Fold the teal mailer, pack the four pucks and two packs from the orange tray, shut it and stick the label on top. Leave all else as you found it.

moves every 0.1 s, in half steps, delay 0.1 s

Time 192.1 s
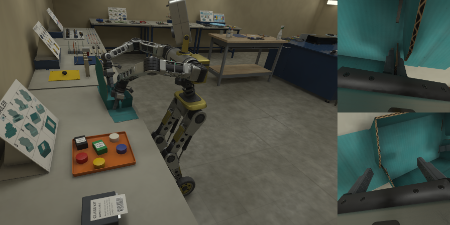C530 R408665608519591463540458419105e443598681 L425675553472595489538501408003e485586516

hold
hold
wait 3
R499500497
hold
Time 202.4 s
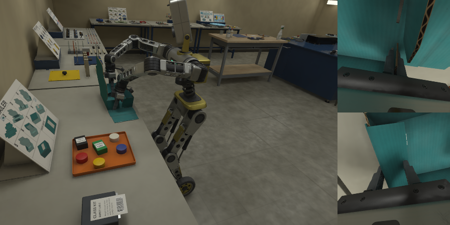C530 R409664608501600496544496410043e440590672 L425675552473596489538500407003e485586517

R487560516519502516500
R483570520520502528490
R478570525513504531490e498504495 L504526509
R491508500499500497490 L491506500501500498500
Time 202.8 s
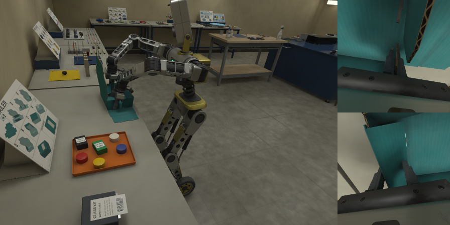C530 R408665609487599501544507410042e440588671 L425675552473596489538500407003e484586517

R493506501502500487490
R495510502507498499490
R503510504511498505490 L502508501
R501510503509498505490
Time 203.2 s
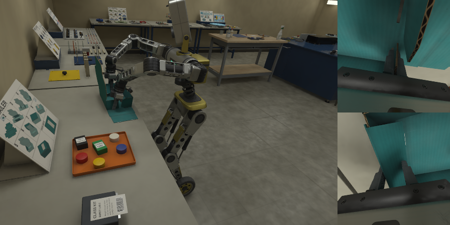C530 R407665609494600499544502410037e440588671 L424675552473596489538500408003e485586516

R502508501507498504490
R502508501
hold
hold
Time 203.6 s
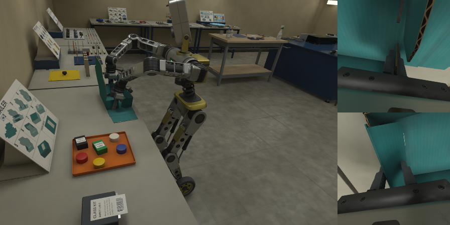C530 R407665609493600500543502410034e440588671 L424675552473596489538500408003e485586516

R503508499505496503490
hold
R503508499505496503490
R503508499505498503490
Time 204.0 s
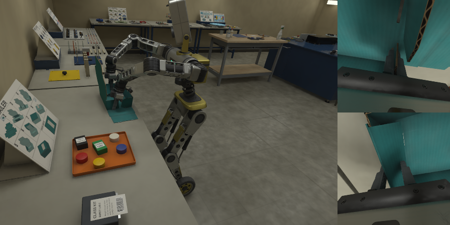C530 R407665609493600500544503410031e440588672 L424675552473596489538500408003e485586516

R502508496505498503490
hold
hold
hold
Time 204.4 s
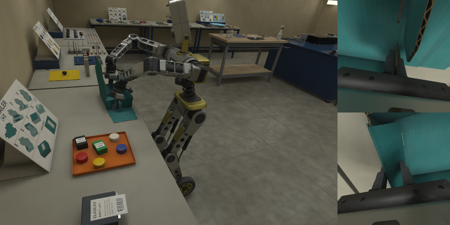C530 R407665609493600500543503410029e440588671 L424675552473596489538500408003e485586516

R502508496505496503490
hold
hold
hold
